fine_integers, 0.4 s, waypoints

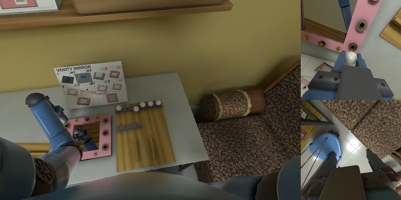R 31 -511 117, 0 0 -100, -40 -92 0, 94. L 422 549 117, 0 0 -100, -36 93 0, 35. Base. Camera 100 3 884, 54 3 -84, 5 -100 0
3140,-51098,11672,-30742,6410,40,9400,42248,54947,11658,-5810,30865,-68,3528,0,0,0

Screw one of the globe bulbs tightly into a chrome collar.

3153,-51127,11680,-30743,6410,44,9400,41367,55366,10187,-6841,30723,-5,0,-40,37,1
